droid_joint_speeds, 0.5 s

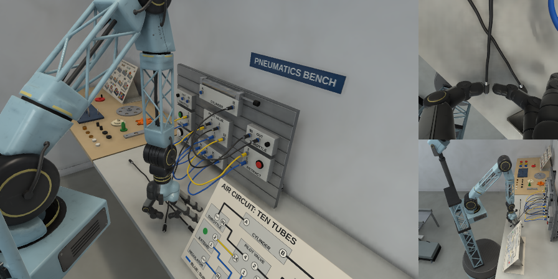R joints 15 43 -4 140 -11 -5 64, 433 -134 36, 1 -4 -100, 32 -95 4, 15, tips 0 -21 158, 30 124 157, 0 18 160, -30 125 157. Torso joints 602. Base. Camera -202 -471 769, 84 25 -49, 31 -95 5

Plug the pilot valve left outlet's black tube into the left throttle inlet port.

[-0.02, 0.14, 0.00, -0.06, 0.02, -0.08, -0.01, 0.90, 0.000, 0.000, 0.000, 0.000, 0.000, 0.000, 0.000, 0.000, 0.000, 0.000, 0.000, 0.000, 0.000, 0.000, 0.000, 0.000]
